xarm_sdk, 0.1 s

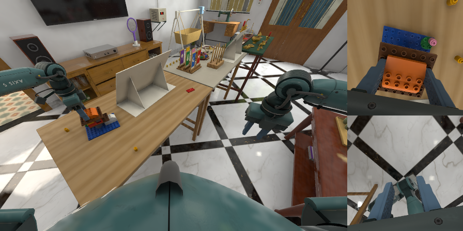R 357 -308 146, 0 0 -100, -45 -89 0, 39. L 513 414 117, 0 -1 -100, 83 56 0, 63. Base. Head -1 46. Camera 108 -3 510, 70 -2 -72, -3 -100 0
right.set_servo_cartesian([356.8, -307.9, 145.7, 179.9, 0.1, -26.6])
right.set_gripper_position(298)
left.set_servo_cartesian([512.8, 413.5, 116.8, -179.8, 0.7, 124.3])
left.set_gripper_position(484)
base.move(0.0, 0.0, 0.0)
head.move(-1.5, 46.0)

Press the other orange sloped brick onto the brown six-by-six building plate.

right.set_servo_cartesian([357.9, -307.3, 145.3, 179.8, 0.2, -26.6])
left.set_servo_cartesian([512.8, 413.6, 101.8, -179.5, 0.6, 124.2])
left.set_gripper_position(407)
base.move(0.2, 0.0, 0.0)
